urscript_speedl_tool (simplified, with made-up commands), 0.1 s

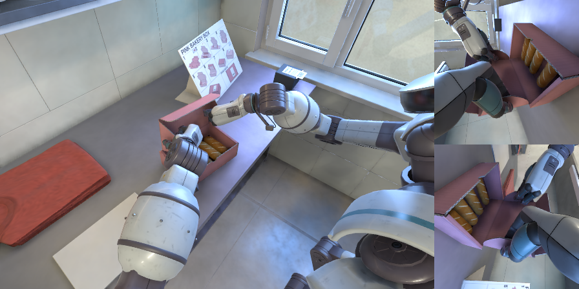R 1 586 701, -45 54 71, -85 0 -53, 0, tips 20 36 153, 27 55 151, 9 56 79. L -125 589 566, -67 53 51, -60 1 -80, 1, tips 20 -35 153, 27 -55 151, 8 -57 80. Camera 738, 3 73 68, 100 -4 0

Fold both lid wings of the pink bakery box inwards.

right: speedl(in_tool([-0.001, 0.001, 0.004, 0.00, 0.00, 0.00]), a=5)
right: rq_move(255)
right: set_thumb([0.000, 0.000, 0.000])
right: set_index([0.000, 0.000, 0.000])
right: set_middle([0.000, 0.000, 0.000])
left: speedl(in_tool([0.006, -0.006, 0.009, 0.04, -0.07, -0.04]), a=5)
left: rq_move(255)
left: set_thumb([0.000, 0.000, 0.000])
left: set_index([0.000, 0.000, 0.000])
left: set_middle([0.000, 0.000, 0.000])
